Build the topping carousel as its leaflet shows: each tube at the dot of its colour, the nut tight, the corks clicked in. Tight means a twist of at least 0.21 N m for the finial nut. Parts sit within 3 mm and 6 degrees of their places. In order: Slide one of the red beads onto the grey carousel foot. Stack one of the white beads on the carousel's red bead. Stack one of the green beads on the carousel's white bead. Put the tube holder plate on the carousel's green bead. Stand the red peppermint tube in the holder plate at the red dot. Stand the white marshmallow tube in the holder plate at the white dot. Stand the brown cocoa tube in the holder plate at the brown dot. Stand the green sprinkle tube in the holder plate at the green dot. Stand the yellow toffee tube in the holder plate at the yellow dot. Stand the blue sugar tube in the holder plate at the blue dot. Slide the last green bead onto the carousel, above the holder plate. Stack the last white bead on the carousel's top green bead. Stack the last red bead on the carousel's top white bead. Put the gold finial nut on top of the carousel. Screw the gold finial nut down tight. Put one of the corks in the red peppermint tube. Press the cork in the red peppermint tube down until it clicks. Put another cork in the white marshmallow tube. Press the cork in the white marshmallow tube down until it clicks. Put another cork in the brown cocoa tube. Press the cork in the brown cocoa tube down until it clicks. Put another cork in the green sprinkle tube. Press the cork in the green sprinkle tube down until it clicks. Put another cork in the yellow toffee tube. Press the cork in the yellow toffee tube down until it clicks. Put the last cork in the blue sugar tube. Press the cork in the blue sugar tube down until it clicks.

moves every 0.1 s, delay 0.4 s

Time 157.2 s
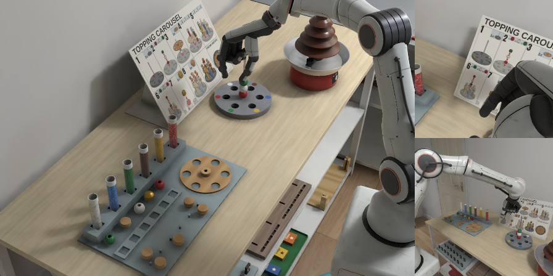C541 R520772634487594469409501541020t521538676i521596678m509562605r486557594l470555585e606684557

R486513450504494500500
R486515451504494500500
R486518451504494500500
R487521452504494500500
R488524454504495499500
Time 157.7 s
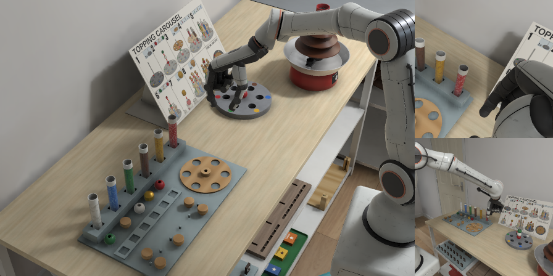C541 R512779607492597475405500531020t521538676i521596678m509562605r486557594l470555585e607677542

R488528459504496499500
R490530466503496499500
R494527477502497500500i501499500m499500500
R498521488
R500510496
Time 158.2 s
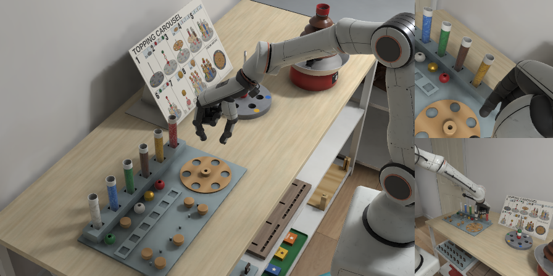C541 R504792582496598483402500521020t521538676i521596678m509562605r486557594l470555585e606675534

hold
R500499500500500500500
hold
hold
R501499500
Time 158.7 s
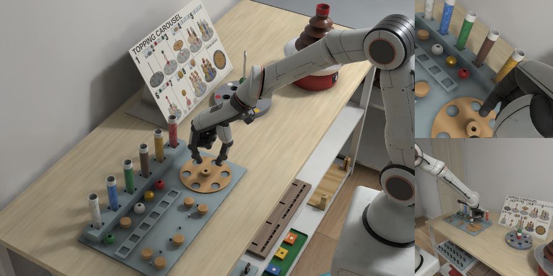C541 R502801575497599485402500519020t521538676i522596678m508562605r486557594l470555585e602676534

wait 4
R497507500
R494515501
R494520502
R496518501
R498516500
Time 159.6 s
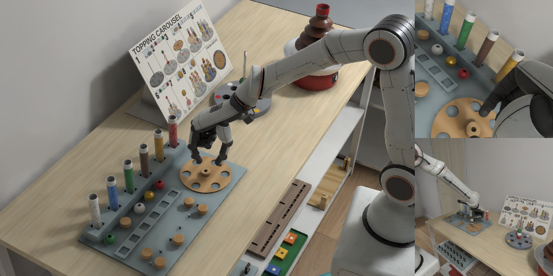C541 R502801575497599485402500519020t521538676i522596678m508562605r486557594l470555585e601677535

R500513500
R501507500
Ri500501500
Ri499501500
Rt500499501
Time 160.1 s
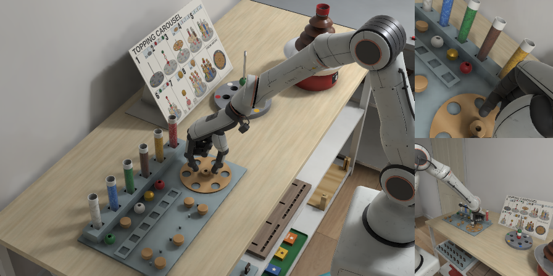C541 R499811576497599484402500519020t521538676i522596678m508562605r486557594l470555585e595680539

Rt500501500i499499500
Rt500504500i500497500
hold
Rt500504500i499496500m501500500
Rt500505500i499495500
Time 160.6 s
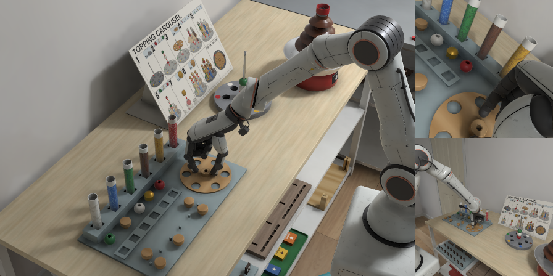C541 R499811576497599485402500519019t522538676i522595678m508562605r486557594l470555585e595680539

Ri499495500
Rt499500500i500494500
Rt500506498i501494498
R502504499t501516496i502486496m500500496r500501496l501501497
Rt502525493i503479493m500499495r500500496l501501496
Rt502524493i503479493m500500495r500500496
Ri503479492m500500495r500500496l501501496
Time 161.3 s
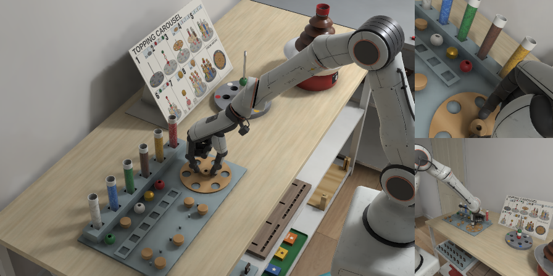C541 R499811576497599485402500519016t522539677i522591679m509561605r486557594l470555585e595680539

Rt502524493m500500495r500500496
Rm500500496r500501496l500501497
R501501499m500500496r500501496l500501497
R500492499m500500496r499501496l500501497
R500481500m500500496r499501496l500501497
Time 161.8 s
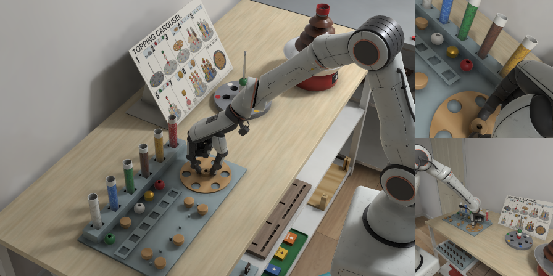C541 R499812576498599485402500519009t522543676i522586677m509562598r486557588l470557579e595680539

R501474505t501521494i503481494m500501497l500501497
R503473511t501518495i503483495m500501497r500502498
R505472522t501521494i503481494m499502498r500502498
R508470533500500501500t502523493i504478492l500500499
R509470542r499501499
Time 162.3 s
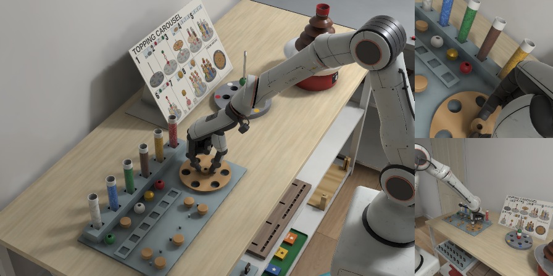C541 R499807576497599485402500519009t522544676i522587677m510562591r486559582l469559574e598678537

R510472544t502522493
R510474545
R510473545501500499500
R509473543
R509472545
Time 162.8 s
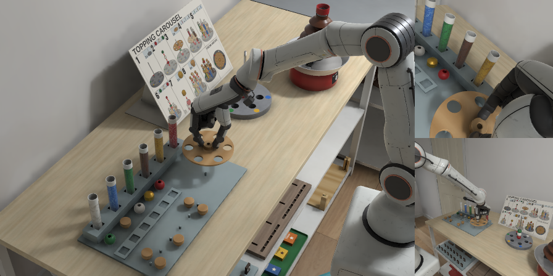C541 R502792592496599485402498519010t521544676i523587677m509564589r485561579l469559572e602678540

R509472544
R508472543501500499500
R508472543
R509472544
R509474543501500500500
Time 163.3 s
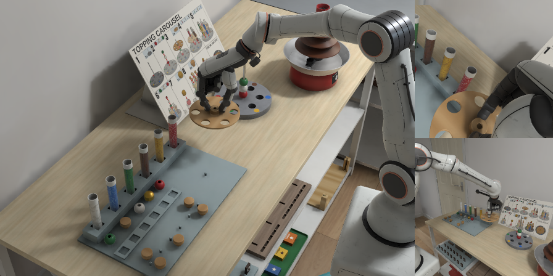C541 R508777617497599485402499518010t521544676i523587677m509564589r485561579l468559572e602681549

R509475545
R511480546
R512485547500501500500
R511491542499501500500
R510496537
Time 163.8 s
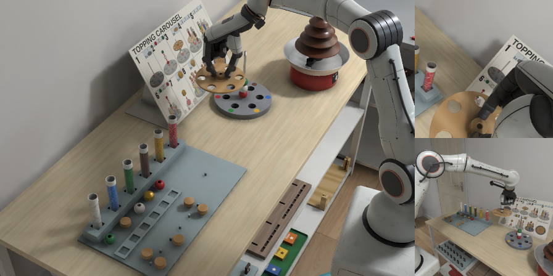C541 R512762641498599487402500518010t521544676i523587677m509564589r485561579l468559572e599689563

R509501530499500501500
R506504521
R503504511
R501501502
hold
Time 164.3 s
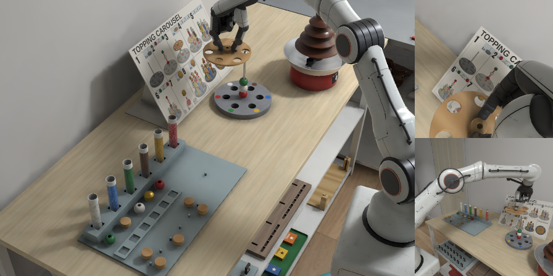C541 R518757664498599485402500519010t521544676i523587677m509564589r485561579l468559572e596708581

hold
R500499499t503522493
hold
R502499499
R510499499500501500500
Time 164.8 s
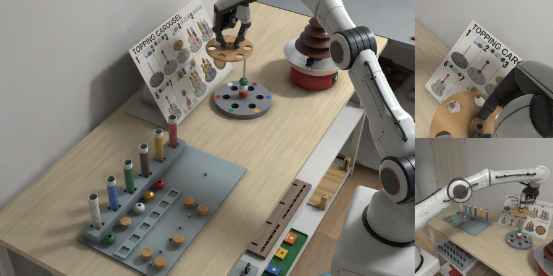C541 R519758669497599485402500519010t521544676i523587677m509564589r485561579l468559572e596712584

R518499499
R522499499500501500500
R523500500500502499500
R520500500
R516499499
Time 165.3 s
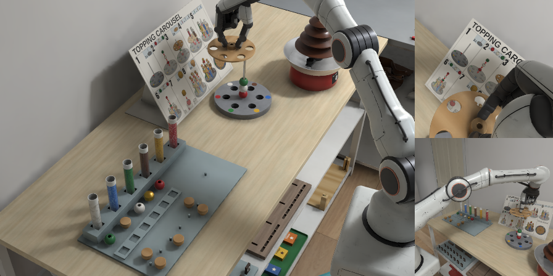C541 R523759669497599484402500520010t522544676i523587677m509564589r485561579l468559572e598709583

R509501499
R502502499
R500504498
R500505498
R501506498
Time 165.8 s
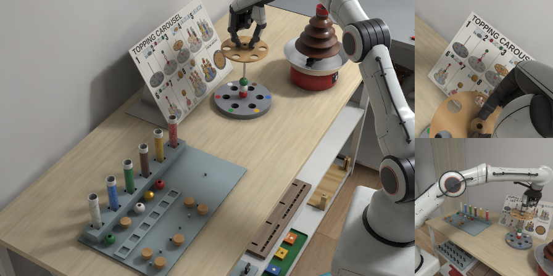C541 R532760669497599485402500522010t522544676i523587677m509564589r485561579l468559572e603704581

R501509498
R501515498
R500520499
R500525498
R501526498
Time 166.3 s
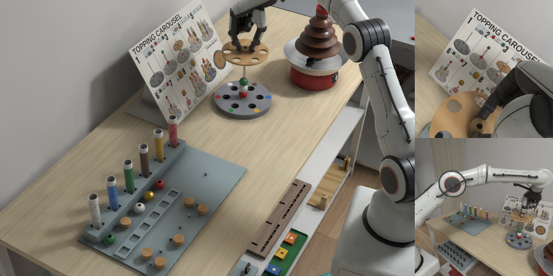C541 R532764669498599484402501521010t522544676i523587677m509564589r485561579l468559572e603704581

R501526498
R501525499
R501524498
R501521498
R500516498
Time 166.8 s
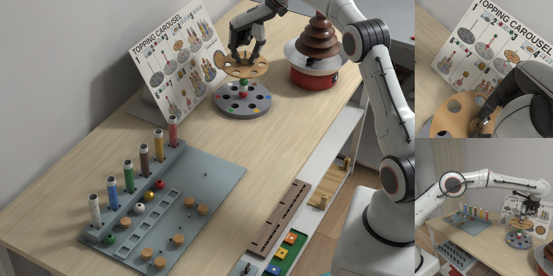C541 R532778669498599484402501521010t522544676i523587677m509564589r485561579l468559572e603705581

R500509498
R500504498
hold
hold
Rt503516496i502484495
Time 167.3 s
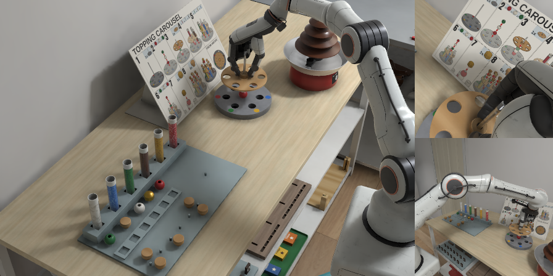C541 R532788669498599484402501521010t522544676i523587677m509564589r485561579l468559572e602706582

R501499499t501505499i501495499
Rt500499500i500501500
Rt500499500i500501500
Rt500498500i500502500
Rt500498500i500502500
Rt500496500i500504500
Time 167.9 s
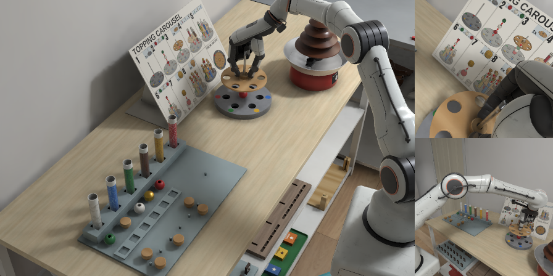C541 R532788669497599484402501521011t522543676i523588678m509564589r485561579l468559572e602706582

Rt500496500i500505500
Rt500496500
Rt500497500
Ri499502500r501500500l499500500
hold
Rt500498500i498505500m500498508r501498507l501498506
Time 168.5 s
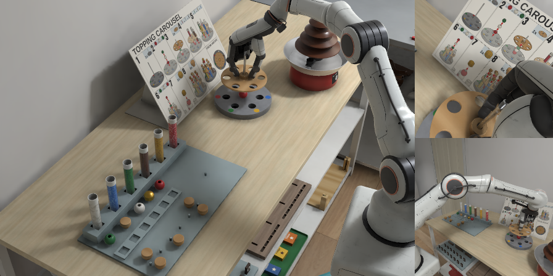C541 R532788669497599484402501521019t521538676i523593677m509564589r485561579l468559572e602706582

Rt501506499i500497499m500498515r500497513l503496511
R500495498t501515497i501488497m500499509r499498508l502498507
R500484498t502523495i503478495m500501499r499501499l501501499
R499471498t501518495m500500496r500500496l501501496
R495462496t499487503i498512503m500500504r500499504l501499503
R490461493501500500500t498480504i497520505m500498506r500499507l501497505
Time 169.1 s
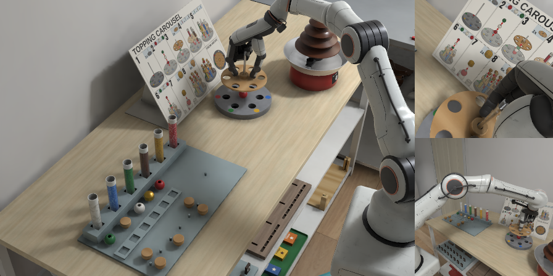C541 R532788669498599484402501521016t522540675i522594677m509561600r486558589l470556581e602706582

R487469489t498480504m500499505
R492487491t499494501i499504501m500500503l500500502
R498497497500499499500t500502500m500501502
Rl500501501
hold
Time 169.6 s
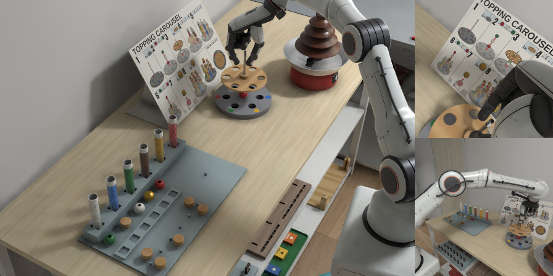C541 R529772667497599486402500522019t521537676i522595678m509561603r486557593l470555583e602702578

Ri500499500
R501495498
R500490498
R497488495
R492492488501500500500
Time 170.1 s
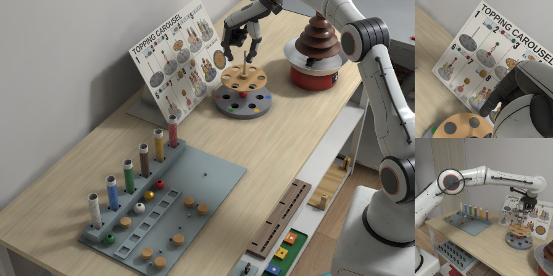C541 R528771666499599485402502521021t521537677i521597678m509561605r486557594l470555584e601702578

R485497479502499499500
R477500469502499499500
R472502463503498500500
R471503460503498500500
R469502458503498500500
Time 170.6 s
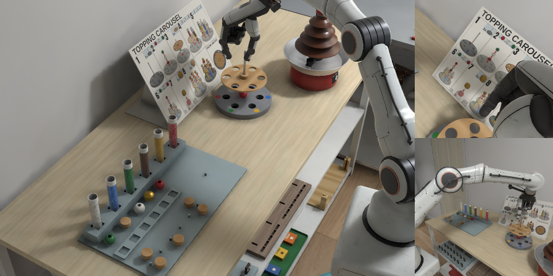C541 R524768662499599487402502520021t521537677i521597678m509561605r486557594l470555584e600698575

R470501459503498500500
R470501459503498500500
R470501459502498500500
R470501459502498500500
R469501458503498500500
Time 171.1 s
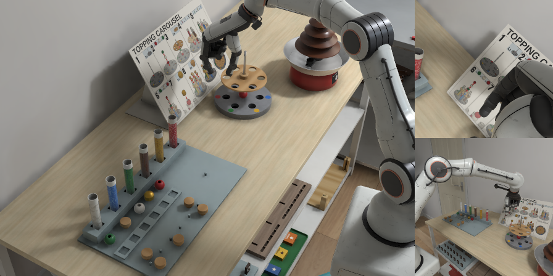C541 R507770641500600492401502517021t521537677i521597678m509561605r486557594l470555584e597689561

R470501459503498501500
R470501460502497501500
R471501460502497501500
R473501463502498501500
R479501470502499501500
